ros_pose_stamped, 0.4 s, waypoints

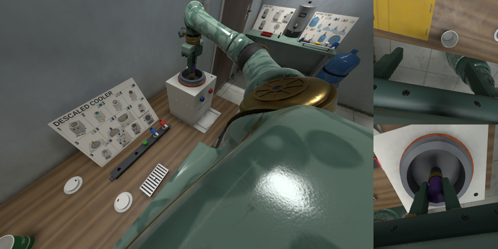R 448 -572 324, 1 0 -100, -1 -100 0, 24. L 300 416 347, 1 0 -100, 0 -100 0, 110. Base. Camera 88 -56 671, 36 -47 -80, -79 -61 0
right_pose: {position: {x: 0.4478, y: -0.5719, z: 0.3238}, orientation: {x: 1.000, y: -0.006, z: 0.005, w: 0.001}}
right_gripper: {position: 0.0241}
left_pose: {position: {x: 0.2998, y: 0.4163, z: 0.3468}, orientation: {x: 1.000, y: 0.000, z: 0.005, w: 0.002}}
left_gripper: {position: 0.1100}
base: {forward: 0.0000, left: 0.0000, turn_left: 0.000}

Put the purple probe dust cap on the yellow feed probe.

right_pose: {position: {x: 0.4475, y: -0.5712, z: 0.3233}, orientation: {x: 1.000, y: -0.006, z: 0.005, w: 0.002}}
right_gripper: {position: 0.0461}
left_pose: {position: {x: 0.3013, y: 0.4146, z: 0.3473}, orientation: {x: 1.000, y: 0.000, z: 0.004, w: 0.001}}
base: {forward: 0.0001, left: -0.0001, turn_left: 0.000}
